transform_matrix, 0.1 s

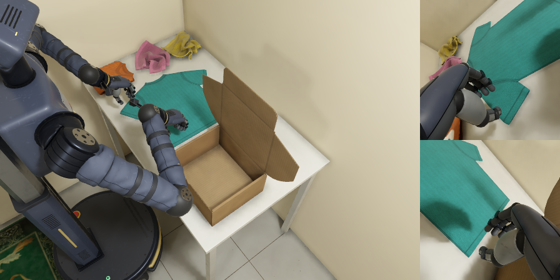R 431 -52 877, 0 0 -100, 96 26 0, 29, tips 15 25 124, 21 69 126, 4 69 125, -12 70 122, -28 72 109. L 358 207 868, 0 0 -100, -100 -8 0, 30, tips 15 -24 124, 21 -69 125, 4 -69 125, -12 -70 122, -28 -72 110. Base. Camera 79 -804 1933, 34 48 -81, 81 -58 0
right matrix: -0.263 0.965 -0.004 0.431 0.965 0.263 -0.002 -0.052 -0.001 -0.004 -1.000 0.877; gripper: 0.029; thumb: 0.015 0.025 0.124; index: 0.021 0.069 0.126; middle: 0.004 0.069 0.125; ring: -0.012 0.070 0.122; little: -0.028 0.072 0.109
left matrix: 0.081 -0.997 -0.001 0.358 -0.997 -0.081 -0.002 0.207 0.002 0.001 -1.000 0.868; gripper: 0.030; thumb: 0.015 -0.024 0.124; index: 0.021 -0.069 0.125; middle: 0.004 -0.069 0.125; ring: -0.012 -0.070 0.122; little: -0.028 -0.072 0.110
base: 0.000 0.000 0.000

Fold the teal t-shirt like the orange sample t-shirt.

right matrix: -0.262 0.965 -0.002 0.432 0.965 0.262 -0.001 -0.051 0.000 -0.002 -1.000 0.856; gripper: 0.030; thumb: 0.015 0.024 0.125; middle: 0.004 0.069 0.126; ring: -0.012 0.071 0.122
left matrix: 0.090 -0.996 0.000 0.353 -0.996 -0.090 -0.002 0.211 0.002 0.000 -1.000 0.854; middle: 0.004 -0.070 0.125; ring: -0.012 -0.071 0.122; little: -0.028 -0.073 0.110
